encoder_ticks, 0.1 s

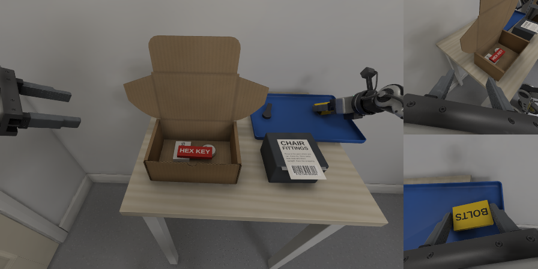R joints 65 50 -75 52 -81 31 -25, 669 -415 20, 72 18 -67, 24 -97 0, 74. L joints 4 53 23 128 -92 83 -30, 402 275 203, 55 -56 -62, -80 -57 -21, 64. Torso joints 340. Base. Head 2 46. Camera 120 3 434, 69 3 -72, 4 -100 0
2786,2614,1195,2636,1127,2399,1762,74,2096,2647,2315,3508,998,2990,1701,64,340,0,0,2048,2073,2573

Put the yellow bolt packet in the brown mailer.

2786,2614,1194,2637,1127,2398,1763,73,2096,2647,2315,3508,998,2990,1701,64,340,0,0,2048,2073,2573
